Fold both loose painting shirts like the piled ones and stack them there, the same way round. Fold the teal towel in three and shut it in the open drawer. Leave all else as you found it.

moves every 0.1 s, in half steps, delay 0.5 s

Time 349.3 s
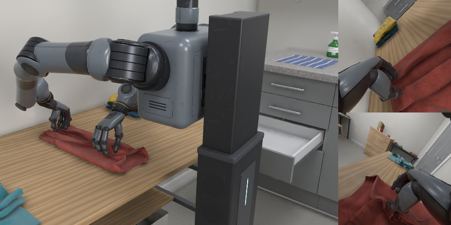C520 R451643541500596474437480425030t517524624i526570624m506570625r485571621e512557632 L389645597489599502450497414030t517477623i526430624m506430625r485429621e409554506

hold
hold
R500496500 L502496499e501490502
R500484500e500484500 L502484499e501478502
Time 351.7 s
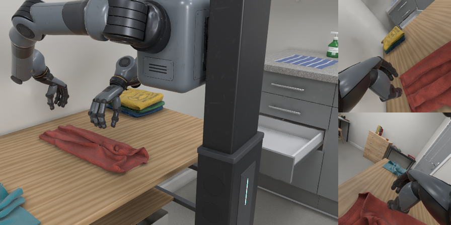C520 R451618541500596473437479425030t517524624i526570624m506570625r485571621e511533632 L389620597489599502450496414030t517477623i526430624m506430625r485429621e409528506

R535510513506528498500 L525498432501486497500
R536510515508530497500 L528500428502484496500
R537512517510534496500 L534504424502482496500
R536514515511536498500e483490492 L539504423502482496500
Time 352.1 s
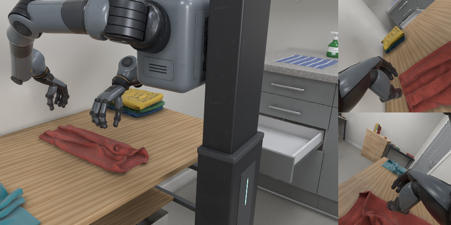C520 R452619542500596474434480427034t517521624i526572624m506572625r485572621e512530633 L389620594489599502451497413034t517478623i526428624m506428625r485428621e407526502

R534516509511536498500e490512499 L545504422501480494500
R530518507510534496500e501532502 L550504423501480494500
R528518503508530497500e512548504 L555504427502480496500
R525520503505526497500e521556503 L562506430502478496500
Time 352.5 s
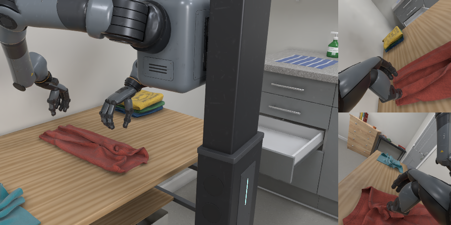C520 R460621545496598480419484443038t517520624i526574624m506574625r485574621e512524633 L396620579491600503462499408036t517479623i526427624m506427625r485427621e403519487

R523518502505524497500e528558503 L568508435502476496500
R522518500504522500500e532560501 L570512439502474496500
R521520499504522500500e531564497 L570518439500474496500
R518520498503522498500e532562494 L571520440500474496500
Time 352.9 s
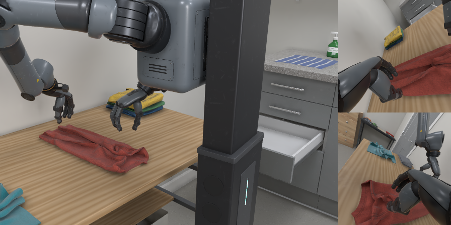C520 R467624548493599488407489466038t517520624i526574624m506574625r485574621e511526632 L405621562493600504476502403036t517479623i526427624m506427625r485427621e402516471

R518520498503522498500e521556489 L570524446501474497500
R516520499504522500500 L569528449501474497500
R512518500504520500500 L567528453501476497500
R510516496503518498500 L563528458501478497500e508550490
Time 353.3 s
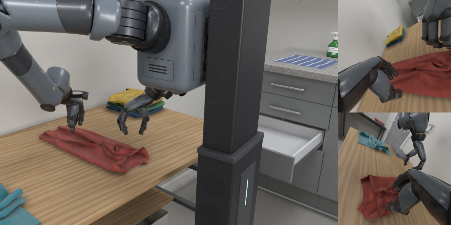C520 R472628548493599493402492484038t517520624i526574624m506574625r485574621e516538633 L420623548495600505495505400036t517479623i526427624m506427625r485427621e404519456

R510516496503518498500 L562528463501480497500
R508516497503516498500 L558528468501482497500
R506514498503514501500 L554526470501482497500
R503510498503512501500 L550522475502484499500
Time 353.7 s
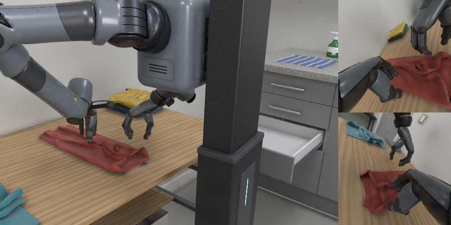C520 R475633548493600497400493501038t517520624i526574624m506574625r485574621e521550631 L436628536497600505515505401036t517479623i526427624m506427625r485427621e406528447

R503508498502510499500 L535514485500490500500
R502504499 L513506494
hold
hold
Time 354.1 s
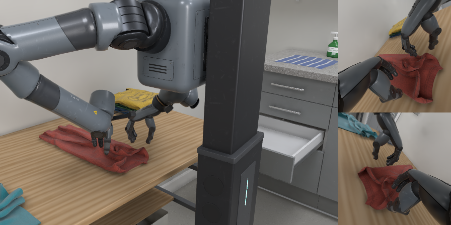C520 R477636548495600500401495514038t517520624i526574624m506574625r485574621e521558628 L449634527498600505530505405036t517479623i526427624m506427625r485427621e408539445

R500502500r500501500 L500502500
R499510498t500497500i500503500m500503500r500503500 L502510499
R499518498 L502520499
R501526497t500498500e491510494 L500528500
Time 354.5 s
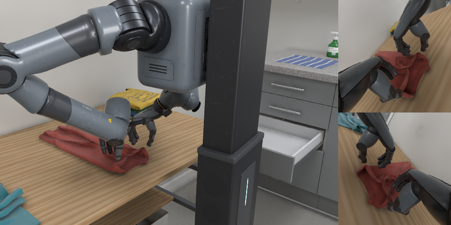C520 R478638547495600501402495521038t517520624i526574624m506574625r485574621e521562626 L457638524497600505538506408036t517479623i526427624m506427625r485427621e410547445

R501532497 L500532500
R499532498 L499534498
R498532497 L501532497
R500528496 L502528499
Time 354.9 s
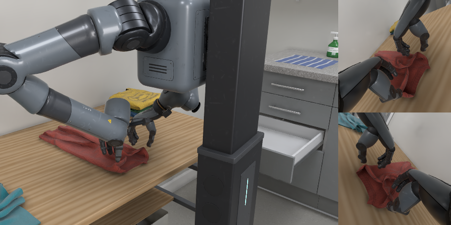C520 R478639547495600501402495521039t517519624i526574624m506574625r485575621e521562626 L457639524498600505538505407036t517479623i526427624m506427625r485427621e410548445

R501522497 L502524499
R502512499
L499506498
hold
